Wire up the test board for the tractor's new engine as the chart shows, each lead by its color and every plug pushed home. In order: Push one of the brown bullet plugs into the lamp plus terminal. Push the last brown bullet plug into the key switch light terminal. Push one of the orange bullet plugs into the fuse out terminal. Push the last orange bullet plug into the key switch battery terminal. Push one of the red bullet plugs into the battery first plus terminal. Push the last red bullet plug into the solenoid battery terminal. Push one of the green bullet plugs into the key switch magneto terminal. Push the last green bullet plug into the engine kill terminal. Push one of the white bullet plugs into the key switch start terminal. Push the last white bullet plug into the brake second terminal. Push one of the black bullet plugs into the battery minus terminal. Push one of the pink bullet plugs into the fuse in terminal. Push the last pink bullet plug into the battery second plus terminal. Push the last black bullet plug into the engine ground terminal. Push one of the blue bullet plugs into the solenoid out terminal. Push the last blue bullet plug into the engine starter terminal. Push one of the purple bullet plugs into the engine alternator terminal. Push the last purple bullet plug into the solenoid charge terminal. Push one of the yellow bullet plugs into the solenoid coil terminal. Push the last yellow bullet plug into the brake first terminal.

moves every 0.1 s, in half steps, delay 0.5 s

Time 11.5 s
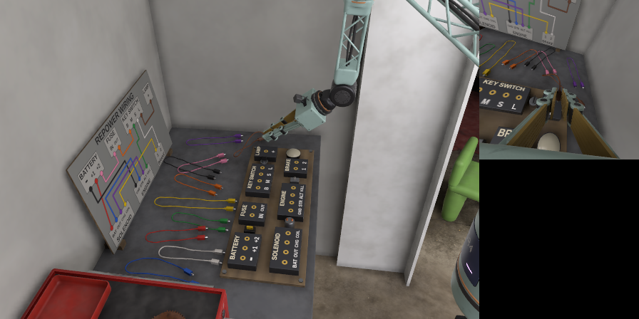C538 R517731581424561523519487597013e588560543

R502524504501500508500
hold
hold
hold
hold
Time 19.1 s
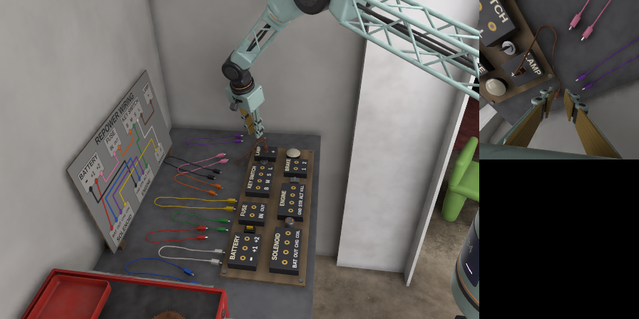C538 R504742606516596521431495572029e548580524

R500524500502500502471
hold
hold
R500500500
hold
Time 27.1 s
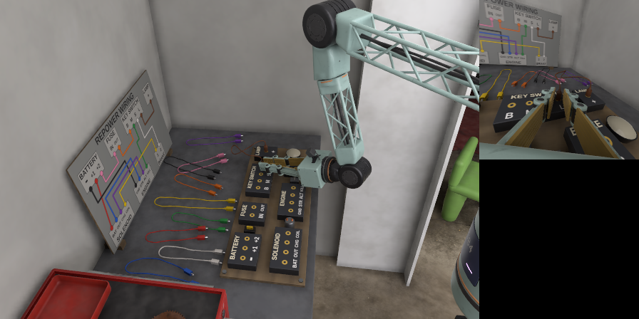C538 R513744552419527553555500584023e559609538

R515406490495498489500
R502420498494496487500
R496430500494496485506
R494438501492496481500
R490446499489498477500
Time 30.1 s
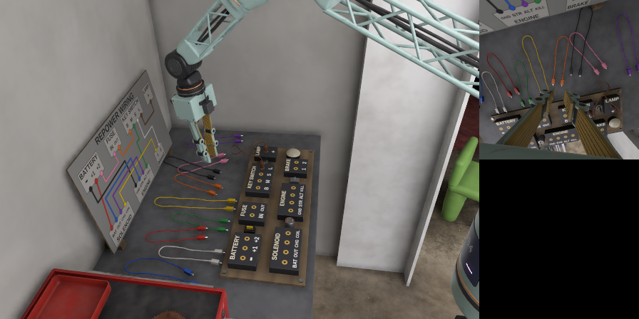C538 R461719537514599494553497585029e529559490

R496544500
hold
R502502502500500502500
hold
hold
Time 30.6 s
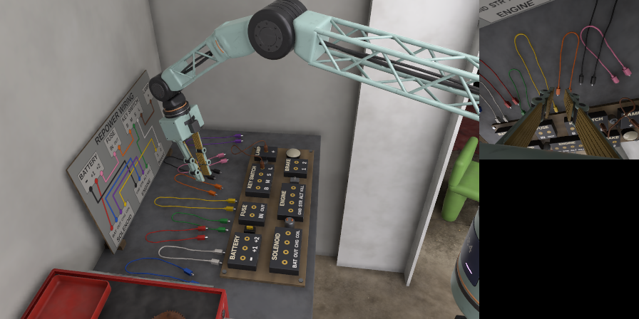C538 R454739536524596485555500584029e520595494

hold
hold
hold
hold
hold
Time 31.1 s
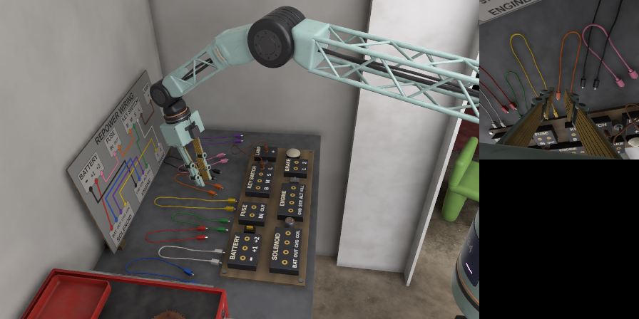C538 R454743536523596485555500583029e519601494

R511508493500498500500
R520518485
R522534483500496500500
R520544485500494498500
R513542490498494498500
R503528496
R500514500
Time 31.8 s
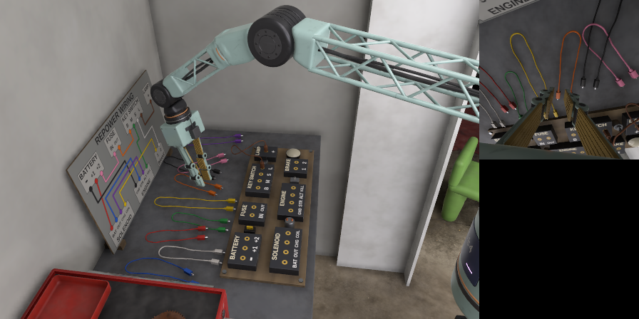C538 R455744535523596485555500584029e519599494

hold
hold
R500502500500500500490
R500502500500500500490
R500502500500500500490
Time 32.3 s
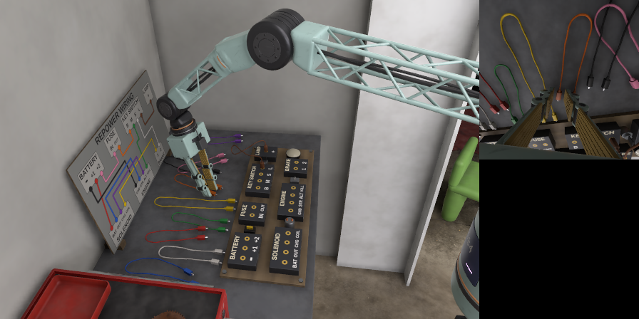C538 R459753532525596485552500586029e518602494

R500502500500500500481
hold
hold
hold
hold
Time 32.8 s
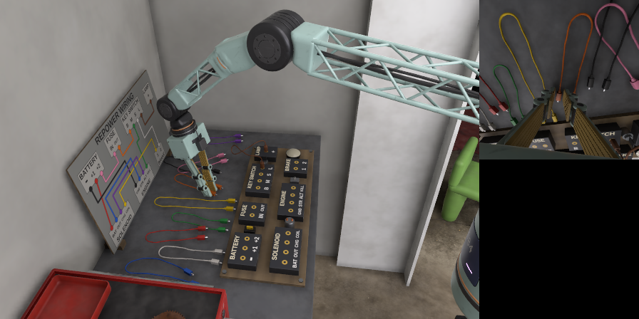C538 R459753532525596485552500586019e518603494

R500472500
R504444498502496502500
R513428492505486505500
R522434485509474507500
R530444480511466509500
R539458475516460512500
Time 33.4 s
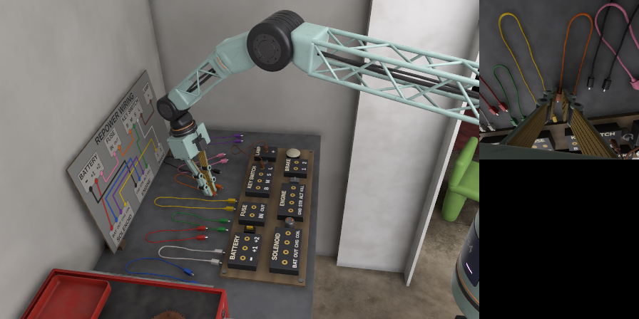C538 R459753532525596485552500586013e518603494

R547474472516456514500
R550482468514454516500
R550488468512456519500
R552492467511458521500
R552494467507462525500
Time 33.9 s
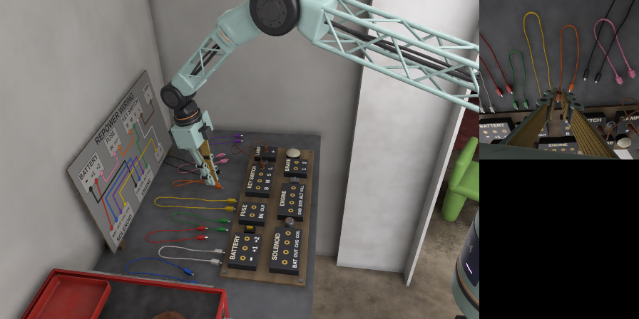C538 R462739530520598493539498592013e521576489

R550498468503466528500
R551500470500472530500
R549500472496478531500
R552508465494482535500
R540504467493486541500
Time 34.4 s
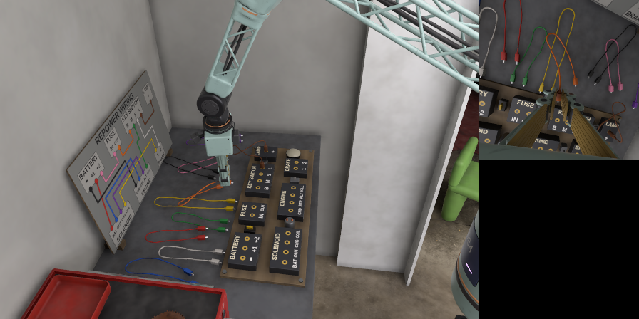C538 R477733521498599514496486599013e529547480

R539502473485490540500
R534500478481492543500
R530500480479496547500
R526498485478500551500
R525498489476502553500
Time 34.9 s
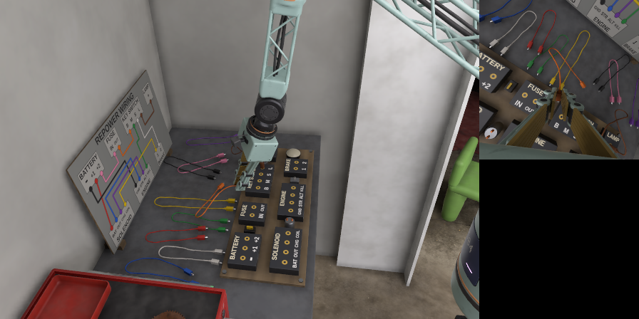C538 R490733513466593511476480595013e540539488

R521500493474506553500
R517500494474506553500
R512506499478506551500
R510514501481506547500
R508528503486506536500
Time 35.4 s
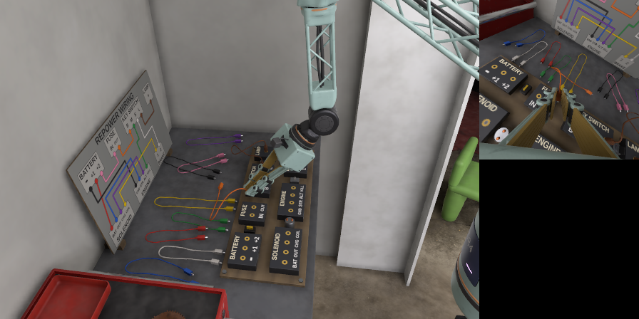C538 R499731505433574499480483596013e551551511

R506540503491504525500
R502532504
R501516506
hold
hold
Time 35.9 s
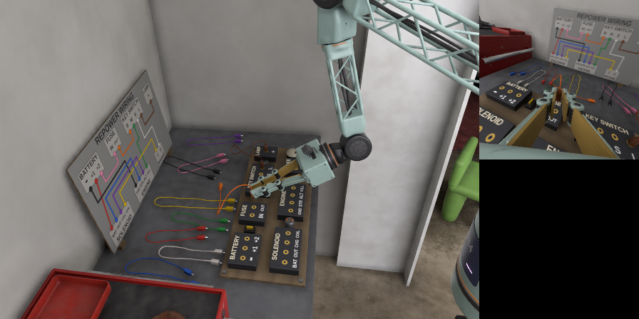C538 R503731502408539492490497599013e561585536

hold
R500502500500502500500
hold
hold
R500508500
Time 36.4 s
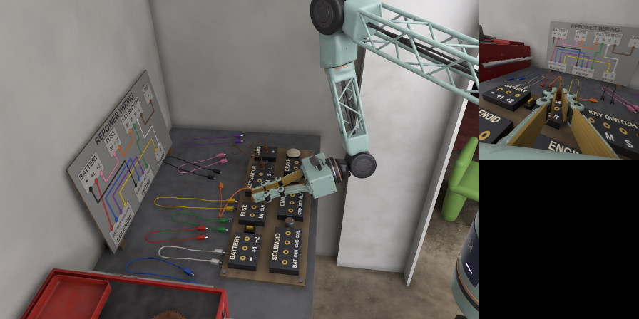C538 R504736503404527492492500600013e564601541

R500516500
R498520500
R500520500
R500518500
R500514500
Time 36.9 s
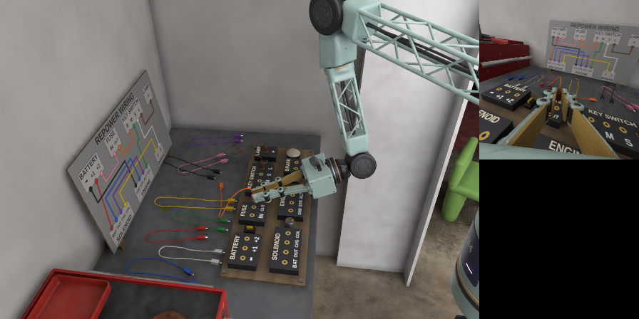C538 R504737503404528493493500600013e563601540

R500512500
R500512500
R500514500500500498500
R500518500502500496500
R500518500501500494500
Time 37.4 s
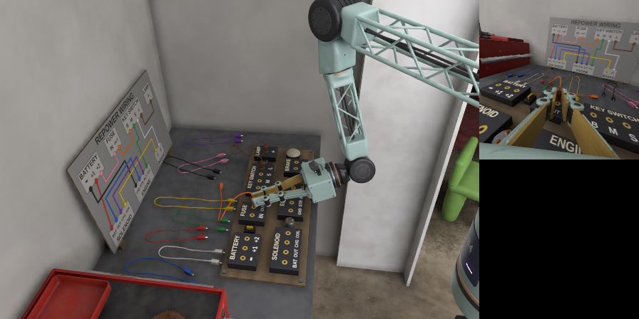C538 R504741503404527493492500600013e563607541

R498520500
hold
hold
R500508500
R500506500
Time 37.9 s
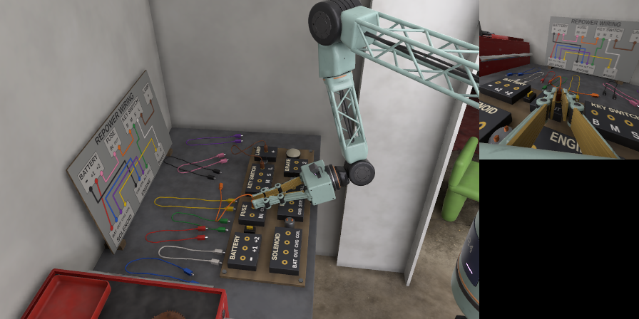C538 R504743503404527492492500600013e563609541

hold
R500504500500500498500
hold
hold
R500500500
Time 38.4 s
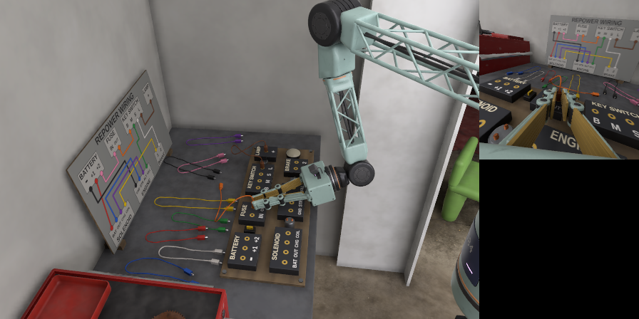C538 R504744503404528492492500600013e563610541

hold
R500500500500500500500
hold
R500500500500500500510
hold
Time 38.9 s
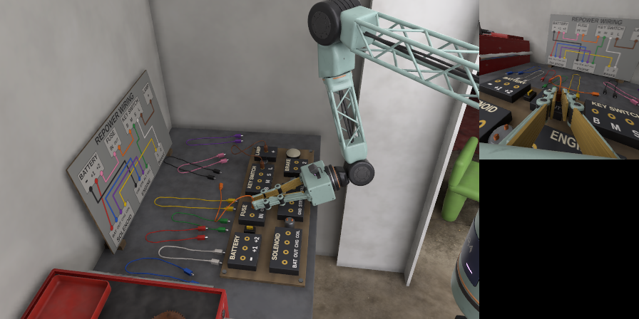C538 R504744503404528492492500600013e562609541

hold
hold
hold
hold
R510496501
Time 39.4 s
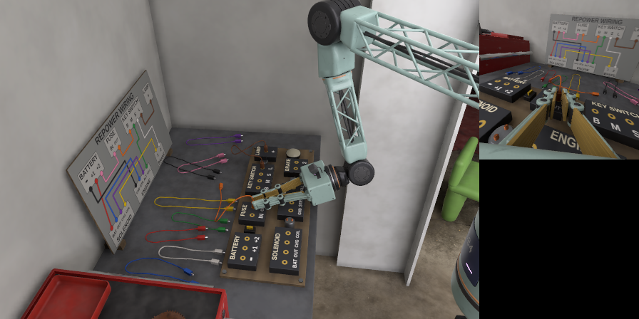C538 R504744503404528492492500600013e562609541

R532488502
R549464504
R547426504502498498500
R534404502507494493500
R516412500515490488500
